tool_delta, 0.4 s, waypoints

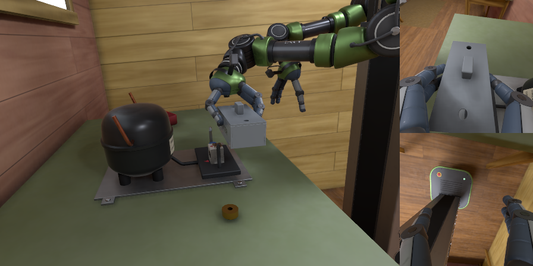R 294 243 963, 0 100 0, -37 0 93, 126, tips 0 -75 146, 12 74 147, -12 74 147. L 74 179 611, 12 60 -79, -99 0 -15, 68, tips 0 43 145, 12 -43 146, -12 -43 146. Base. Camera 1154, -2 32 95, 100 8 0

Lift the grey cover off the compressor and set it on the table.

R500499500500500500500 L479435579500503502486t500477496i500518498m500518498 B500500500
